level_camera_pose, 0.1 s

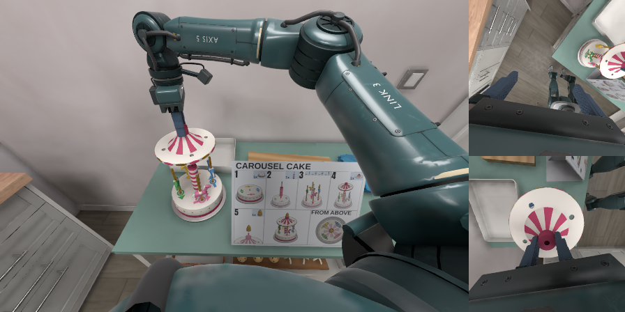R -146 227 378, 1 100 -1, 20 -1 -98, 31. L -453 18 196, 0 100 0, 93 0 37, 110. Base. Head -22 41. Camera 556, 0 66 75, 100 0 0
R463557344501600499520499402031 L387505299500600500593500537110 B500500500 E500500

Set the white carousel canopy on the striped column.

R463558345501600499519499402025
